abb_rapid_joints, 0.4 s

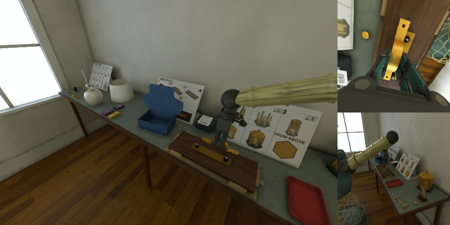R joints 146 50 31 122 -67 -66 -2, 610 -299 885, 1 0 -100, -78 63 -1, 23. Torso joints 479. Camera 140 -7 1351, 85 -5 -52, -6 -100 0
MoveAbsJ [145.9,50.3,31.4,121.9,-66.7,-66.1,-2.0], vmax, fine, tool0;
g_MoveTo 23.3;
Set_torso [479.4];

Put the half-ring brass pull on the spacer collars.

MoveAbsJ [143.7,47.0,33.2,123.2,-66.6,-63.5,1.9], vmax, fine, tool0;
g_MoveTo 12.3;
